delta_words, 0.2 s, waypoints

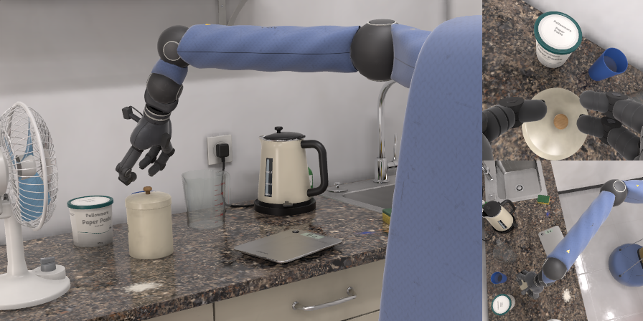R -255 344 1748, -32 83 46, 57 -21 79, 35, tips 0 -29 159, 15 28 160, -15 28 160. Camera 538, -1 18 98, 100 4 0

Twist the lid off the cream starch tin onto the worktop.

R right 3 down 5 tipaway 0 close 1t500500500i500499500m500500500
